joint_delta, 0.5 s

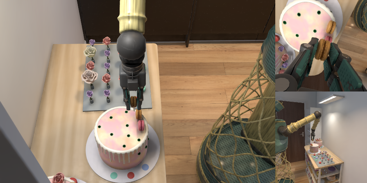R joints 133 41 30 118 -69 -43 -5, 670 -226 298, 9 15 -98, -83 55 1, 23. Torso joints 802. Camera 1009 277 1169, -34 -49 -80, -82 58 0

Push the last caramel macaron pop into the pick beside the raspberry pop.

R441412533461498542568496
